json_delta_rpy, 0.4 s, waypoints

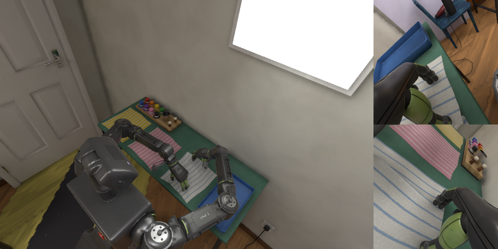R 549 -24 16, 0 0 -100, 0 100 0, 75, tips 15 2 124, 24 91 125, 7 92 125, -10 40 66, -21 39 60. L 357 -24 16, 1 0 -100, -1 100 0, 74, tips 15 -3 125, 23 -91 125, 6 -92 125, -9 -40 66, -22 -39 59. Base. Camera -57 -393 1076, 54 44 -72, 67 -74 5

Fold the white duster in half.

{"right": {"position": {"x": -1.1, "y": -0.2, "z": 10.9}, "rotation": {"roll": -0.3, "pitch": 0.0, "yaw": 0.0}, "thumb": {"thumb_x": 0.1, "thumb_y": -0.3, "thumb_z": 0.1}, "index": {"index_x": -0.1, "index_y": 0.2, "index_z": 0.8}, "middle": {"middle_x": -0.2, "middle_y": 0.2, "middle_z": 0.2}, "ring": {"ring_x": 0.0, "ring_y": 0.0, "ring_z": 0.2}, "little": {"little_x": 0.2, "little_y": 0.0, "little_z": 0.2}}, "left": {"position": {"x": -0.1, "y": 0.1, "z": 10.8}, "rotation": {"roll": -0.2, "pitch": 0.0, "yaw": 0.0}, "thumb": {"thumb_x": 0.3, "thumb_y": 0.4, "thumb_z": -0.1}, "index": {"index_x": 0.0, "index_y": -0.2, "index_z": 0.0}, "middle": {"middle_x": 0.0, "middle_y": 0.0, "middle_z": 0.1}, "ring": {"ring_x": 0.0, "ring_y": 0.0, "ring_z": 0.1}, "little": {"little_x": 0.1, "little_y": -0.1, "little_z": -0.2}}}
